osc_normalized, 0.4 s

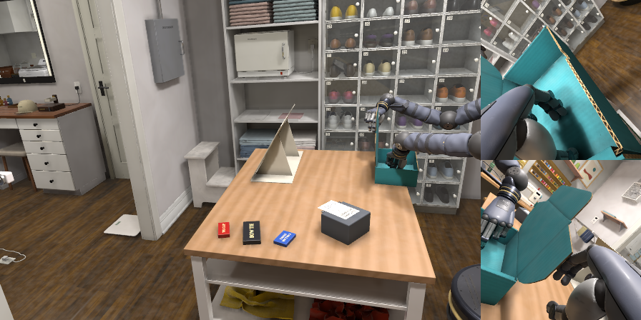R 659 -206 983, 24 48 -84, 30 79 53, 30, tips 15 24 124, 24 69 125, 7 69 125, -10 41 66, -21 39 59. L 564 47 858, 14 -3 -99, 6 100 -2, 48, tips 15 -15 124, 23 -78 125, 7 -78 125, -10 -40 66, -21 -39 59. Base. Camera 725 1599 1523, 31 -88 -36, -95 -30 -7

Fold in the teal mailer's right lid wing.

[-0.104, 0.008, 0.000, -0.008, -0.022, -0.014, 0.38, 0.000, 0.000, 0.000, 0.000, 0.000, 0.000, 0.000, 0.000, 0.000, 0.000, 0.000, 0.000, 0.000, 0.000, 0.000, 0.000, 0.000, 0.000, 0.000, 0.000, 0.000, 0.02, 0.000, 0.000, 0.000, 0.000, 0.000, 0.000, 0.000, 0.000, 0.000, 0.000, 0.000, 0.000, 0.000, 0.000, 0.000, 0.000, 0.000, 0.000]
